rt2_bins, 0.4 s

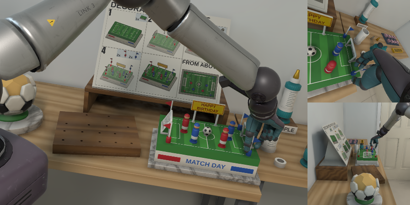R 595 -415 105, 2 4 -100, 92 -38 0, 26, tips 15 26 124, 25 67 126, 6 66 125, -10 41 60, -22 40 55. Camera -269 -376 540, 88 25 -40, 34 -93 15

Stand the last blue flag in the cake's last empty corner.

0 119 135 200 135 126 150 167 128 129 128 128 127 128 128 128 128 128 127 130 128 128 129
